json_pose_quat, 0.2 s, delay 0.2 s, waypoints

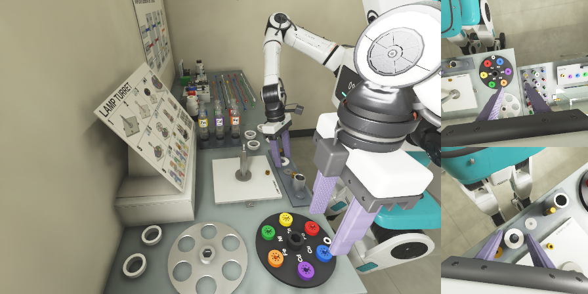R 282 -77 23, -24 17 -96, 60 80 0, 66. L 313 368 247, 1 0 -100, -15 99 0, 60. Base. Camera 452 576 547, 9 -81 -58, -100 -7 -5
{"right": {"position": [0.282, -0.077, 0.023], "rotation": [0.140, -0.311, -0.939, -0.045], "gripper": 0.066}, "left": {"position": [0.313, 0.368, 0.247], "rotation": [0.003, -0.074, 0.997, -0.001], "gripper": 0.060}, "base": [0.000, 0.000, 0.000]}

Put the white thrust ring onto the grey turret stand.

{"right": {"position": [0.282, -0.078, 0.024], "gripper": 0.026}, "left": {"position": [0.313, 0.368, 0.248]}}
